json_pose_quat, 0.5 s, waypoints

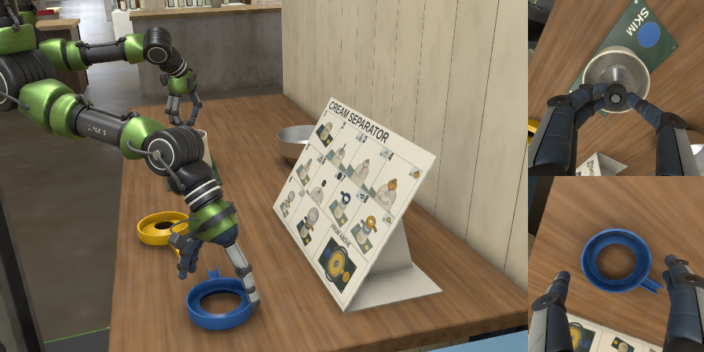R 368 -511 60, 0 1 -100, -58 81 0, 126, tips 0 -76 145, 12 74 147, -12 74 146. L 436 175 145, -2 0 -100, 86 51 -1, 24, tips 0 22 145, 12 -20 146, -12 -18 146. Base. Camera 245 -1206 545, 27 88 -39, 95 -31 -4
{"right": {"position": [0.368, -0.511, 0.060], "rotation": [0.001, -0.307, 0.952, 0.003], "gripper": 0.126, "thumb": [0.000, -0.076, 0.145], "index": [0.012, 0.074, 0.147], "middle": [-0.012, 0.074, 0.146]}, "left": {"position": [0.436, 0.175, 0.145], "rotation": [0.006, -0.494, -0.870, 0.005], "gripper": 0.024, "thumb": [0.000, 0.022, 0.145], "index": [0.012, -0.020, 0.146], "middle": [-0.012, -0.018, 0.146]}, "base": [0.000, 0.000, 0.000]}

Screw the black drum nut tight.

{"right": {"thumb": [0.000, -0.075, 0.145], "index": [0.012, 0.074, 0.146]}, "left": {"position": [0.438, 0.176, 0.146], "rotation": [-0.001, -0.672, -0.741, -0.001], "gripper": 0.009, "thumb": [0.000, 0.012, 0.142], "index": [0.012, -0.011, 0.143], "middle": [-0.012, -0.012, 0.144]}}
